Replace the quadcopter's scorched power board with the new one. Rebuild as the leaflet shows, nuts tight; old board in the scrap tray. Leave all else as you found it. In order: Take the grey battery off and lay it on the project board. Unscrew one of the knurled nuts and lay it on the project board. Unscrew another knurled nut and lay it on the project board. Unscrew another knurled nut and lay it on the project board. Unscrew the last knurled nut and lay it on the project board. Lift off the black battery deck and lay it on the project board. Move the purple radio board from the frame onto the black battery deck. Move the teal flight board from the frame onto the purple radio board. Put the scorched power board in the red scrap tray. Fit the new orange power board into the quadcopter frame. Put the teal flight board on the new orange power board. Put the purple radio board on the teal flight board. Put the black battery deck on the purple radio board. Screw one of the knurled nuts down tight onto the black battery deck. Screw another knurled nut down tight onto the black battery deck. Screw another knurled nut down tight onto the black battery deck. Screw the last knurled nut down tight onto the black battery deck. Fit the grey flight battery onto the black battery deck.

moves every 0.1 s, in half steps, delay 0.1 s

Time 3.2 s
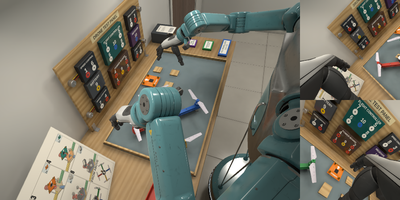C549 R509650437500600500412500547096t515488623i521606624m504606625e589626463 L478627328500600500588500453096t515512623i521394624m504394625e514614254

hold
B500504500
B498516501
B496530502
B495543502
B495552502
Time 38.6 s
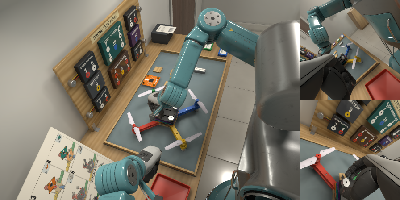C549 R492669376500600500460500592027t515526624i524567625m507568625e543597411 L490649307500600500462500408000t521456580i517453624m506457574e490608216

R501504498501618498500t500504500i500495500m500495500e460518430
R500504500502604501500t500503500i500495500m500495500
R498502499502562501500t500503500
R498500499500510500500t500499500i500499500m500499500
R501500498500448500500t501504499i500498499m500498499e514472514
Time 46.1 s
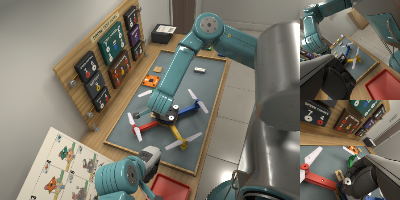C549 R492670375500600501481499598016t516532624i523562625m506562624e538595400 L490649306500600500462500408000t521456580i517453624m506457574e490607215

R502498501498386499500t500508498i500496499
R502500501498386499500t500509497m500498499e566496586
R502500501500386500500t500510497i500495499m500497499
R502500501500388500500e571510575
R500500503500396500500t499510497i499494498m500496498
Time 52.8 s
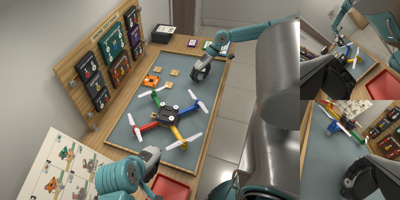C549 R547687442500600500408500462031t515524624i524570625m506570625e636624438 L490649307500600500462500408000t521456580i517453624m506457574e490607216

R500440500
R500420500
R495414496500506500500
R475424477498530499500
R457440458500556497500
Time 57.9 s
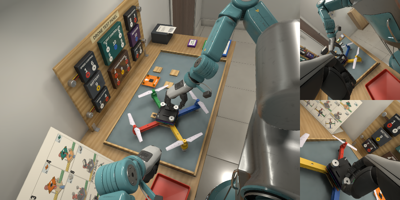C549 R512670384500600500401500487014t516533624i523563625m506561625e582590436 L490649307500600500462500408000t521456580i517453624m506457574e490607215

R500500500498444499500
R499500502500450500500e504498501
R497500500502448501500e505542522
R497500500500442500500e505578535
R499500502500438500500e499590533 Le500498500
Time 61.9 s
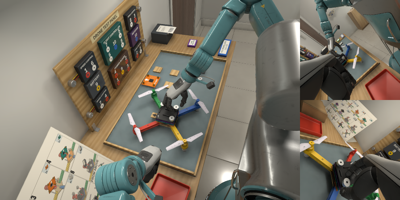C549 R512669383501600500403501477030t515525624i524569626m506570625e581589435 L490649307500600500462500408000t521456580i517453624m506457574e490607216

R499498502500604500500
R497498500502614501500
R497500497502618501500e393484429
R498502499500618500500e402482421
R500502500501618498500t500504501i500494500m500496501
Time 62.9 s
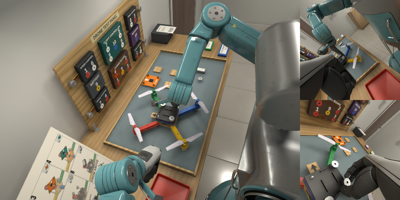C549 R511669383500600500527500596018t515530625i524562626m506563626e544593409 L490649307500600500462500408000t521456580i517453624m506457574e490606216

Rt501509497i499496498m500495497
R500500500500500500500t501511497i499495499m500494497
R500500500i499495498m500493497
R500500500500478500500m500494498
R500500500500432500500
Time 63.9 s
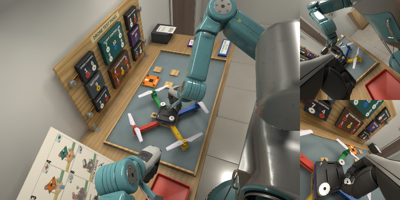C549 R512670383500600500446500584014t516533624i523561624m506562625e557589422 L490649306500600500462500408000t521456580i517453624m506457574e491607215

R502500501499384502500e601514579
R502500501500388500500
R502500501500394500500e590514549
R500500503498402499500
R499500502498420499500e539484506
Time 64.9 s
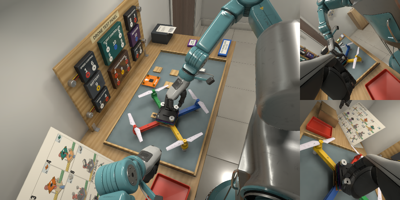C549 R512669383501600500418501443014t516533624i523561625m506561625e584594439 L490649306500600500462500408000t521456580i517453624m506457574e491607215

R499500502500434500500e492590525
R499500502500428500500e477584512
R497500503500412500500
R499502502500392500500
R497502500500384500500
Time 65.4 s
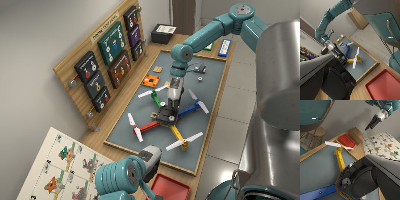C549 R512669384500600500465500406014t516533624i524561625m506561625e579611441 L490649307500600500462500408000t521456580i517453624m506457574e491606215

R497500500500382500500e406514453
R498500499502382501500
R498500499502382501500e412494437
R498500499503382500500t498509497m500495498
R498500499503382500500e433484434
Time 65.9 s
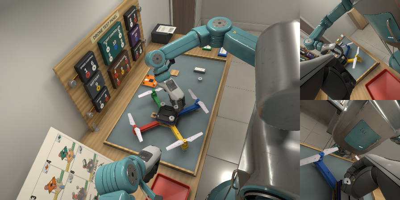C549 R511669384500600499574499433014t516533624i524561625m506561625e551615426 L490649307500600500462500408000t521456580i517453624m506457574e490607216

R498500496502380501500e447456435
R500500497502390501500t499507498i500497499m500497499e459450443
R498500499504428501500t500502500i500499500m500499500
R500500500504478501500t500499500i500501500m500501500
R499498502503542500500t500498500i499501500m500501500e507502511
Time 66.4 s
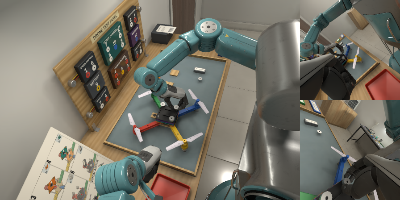C549 R511669383500600499599500512015t516532624i524561625m506562626e543608415 L490649306500600500462500408000t521456580i517453624m506457574e491606216

R499498502503592500500t500498500i500502500m500502500
R500498503502612501500t500498500i500503500m500503500e541502550
R500498503500616500500t500495500i500505500m500506500
R500498503500618500500t499495500i500505500e566494561
R502500501500618500500
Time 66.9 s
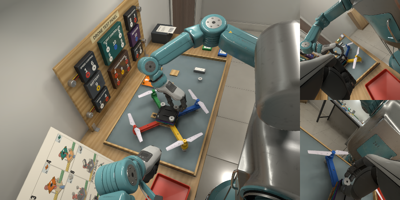C549 R511669384500600500572500431024t516528624i524566625m506567626e555609428 L490649306500600500462500408000t521456580i517453624m506457574e491607215

R503498503500616500500e587486558
R503500503500616500500
R502500501500616500500t500499501e593466539
R503500500499612502500
R503500497499594502500
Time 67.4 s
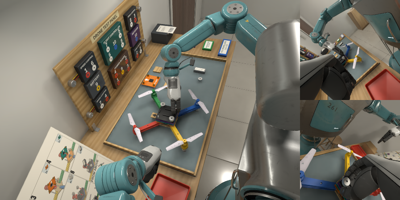C549 R511669384501600501472501404029t515525624i524569625m506569626e578602439 L490649307500600500462500408000t521456580i517453624m506457574e491606215

R503500497499576502500e536436491
R498500499500570500500
R498498499500560500500
R501498498500548500500e490418450
R503500500498540499500e493454468
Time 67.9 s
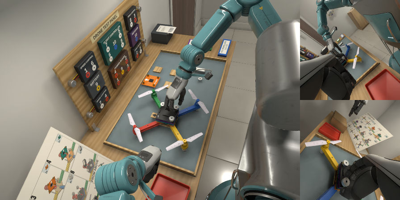C549 R512669384500600500421500438030t515524625i524569625m506569626e582585434 L490649306500600500462500408000t521456580i517453624m506457574e491607215

R501500498498538499500e501498498
R501500498500538500500e508528522
R498500499500540500500e506546531
R497500500500556500500e494560532
R499500502500584500500e467560517
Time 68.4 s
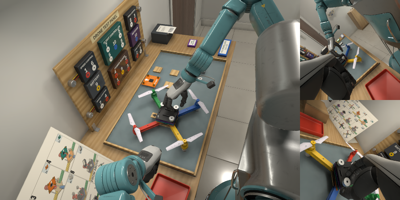C549 R512669383501600500403501475030t515524625i524569625m506569626e581588435 L490649307500600500462500408000t521456580i517453624m506457574e490607216

R497498500502604501500
R498500499502612501500
R500500497500616500500e396484428
R498500499500618500500
R498502499501618498500t500507500i500495500m500494500e411496423
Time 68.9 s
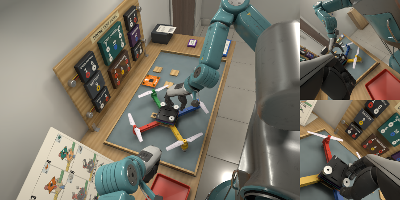C549 R512669383500600499426501567030t515524625i524569625m506569626e559590424 L490649307500600500462500408000t521456580i517453624m506457574e490607216

R500504500501618498500
R500504500501618498500i500495500m500494500e439516439
R500504500501618498500t500505500i500495500m500495500
R498502499501596498500t500504499i500499500m500498499e469516469
R500502500500554500500t501508497i499498499m500497498e487500481
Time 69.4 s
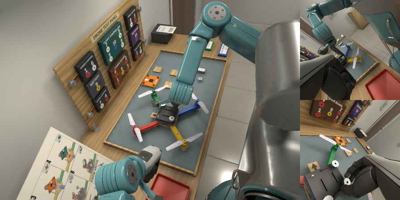C549 R511669383500600499515501599018t515531625i524563625m506563626e545593412 L490649306500600500462500408000t521456580i517453624m506457574e490606216

R500502500500498500500t502511496i499496498m500495497
R502500501500438500500t502509497i499497499m500496498
R502500501500398500500t501507498i500496499e534472528
R500498503500384500500t500508498m500497499
R500498503500382500500t499509498
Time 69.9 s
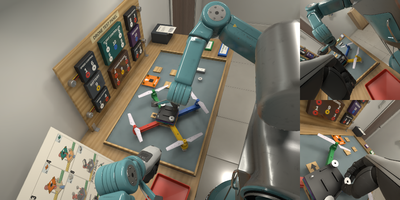C549 R512670383500600500498500600014t516533624i524563625m506561624e547591412 L490649306500600500462500408000t521456580i517453624m506457574e491606215

R502500501499384502500t499511497i499495499m500496499e573494569
R502500501499384502500
R500500500500384500500e598508576
R500500503500386500500m500495498
R502500501499394502500e591516550
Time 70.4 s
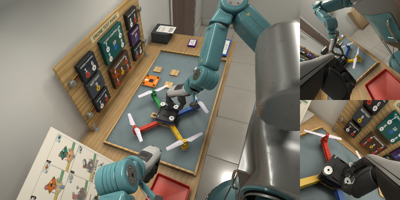C549 R512670383501600500406501535014t515533624i524562625m506562625e573591433 L490649307500600500462500408000t521456580i517453624m506457574e491606215

R502500501497404500500
R500500500498420499500e540486508
R500500500500436500500
R499500502500444500500
R499500502499446502500e507520511
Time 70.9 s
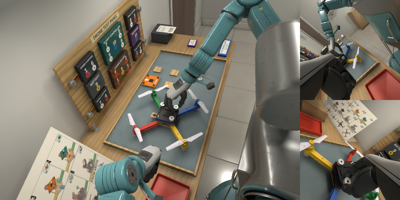C549 R512670383501600501406501465013t515534624i524562625m506562625e583589436 L490649307500600500462500408000t521456580i517453624m506457574e491607215

R497500500499444502500e507564529
R497500500500438500500e501590533 Le500500500
R497500500500434500500e492590525
R499500502500430500500e477584512
R499500502500412500500
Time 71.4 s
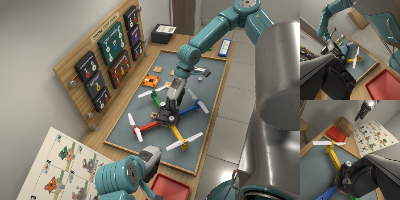C549 R512669384500600500443500418014t516533624i524562625m506561625e582608442 L490649307500600500462500408000t521456580i517453624m506457574e491606215

R499500502500392500500
R498500499500382500500
R498500499500382500500e406516453
R498500499502382501500
R500500497502382501500e415492437
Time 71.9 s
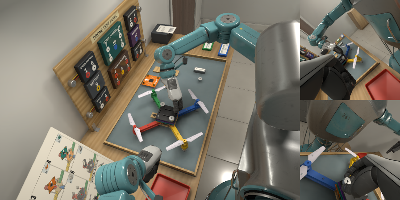C549 R511669384500600499539499408013t516533624i524562625m506561625e560616432 L490649307500600500462500408000t521456580i517453624m506457574e491606216

R501500498502382501500
R501500498503382500500e433480434
R498500499503382500500e446454434
R498500499503392500500t499508498i499496499m500497499e461450444
R500500500503428500500t500502500i500499500m500499500
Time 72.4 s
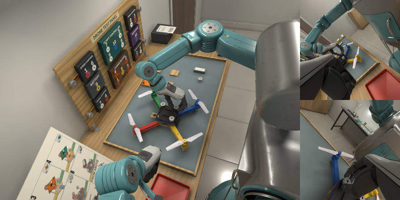C549 R511669383500600498600500491013t516533624i524562625m506561625e544609416 L490649307500600500462500408000t521456580i517453624m506457574e491606216

R500500500503466500500t500499500i500501500m500501500e493480484
R502500501503488503500t500498500i500501500m500502500
Ri500502500m500502500
R499500502t500498500i500503500m500503500
Rt499494500i500506500m500506500
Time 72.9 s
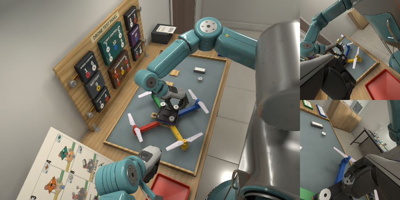C549 R511669383500600500599500515018t516531624i524564625m506563625e543606414 L490649307500600500462500408000t521456580i517453624m506457574e491606215

hold
Ri500503500
R502500501500502500500
R502500501500534500500t500499500
R499498502500578500500e521506528
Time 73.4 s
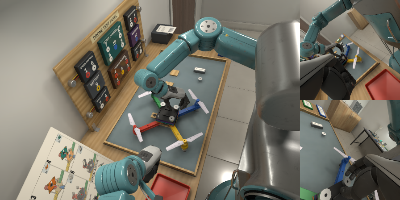C549 R511669383500600500599500515029t515525624i524569625m506569625e543606414 L490649307500600500462500408000t521456580i517453624m506457574e491606215

R499498502500604500500
R500498503500612500500e547500553
R502498501498614499500
R502498501500614500500e569494561
R502500501500612500500e579488558
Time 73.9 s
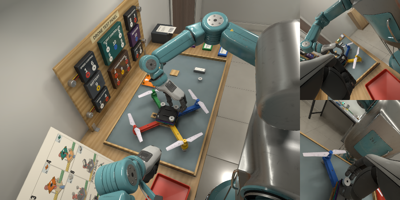C549 R511669384500600500573500431030t515525624i524569625m506569625e553607426 L490649307500600500462500408000t521456580i517453624m506457574e491606215

R502500501499612502500
R503500500499612502500e592476546
R503500500500612500500
R503498500500604500500e569450514 Le501498498
R501498498499592502500 Le497506503
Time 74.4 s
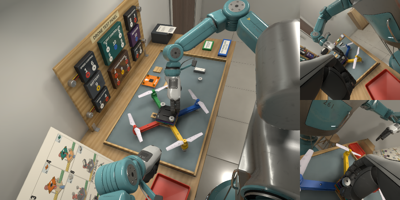C549 R512669384501600501467501406030t515525624i524569625m506569625e578599439 L490649307500600500462500408000t521456580i517453624m506457574e491606215

R500498497499582502500e525416474
R500498497499564502500
R501498498499546502500e494422454
R502500501498538499500e494454469
R500500500498536499500e499480486
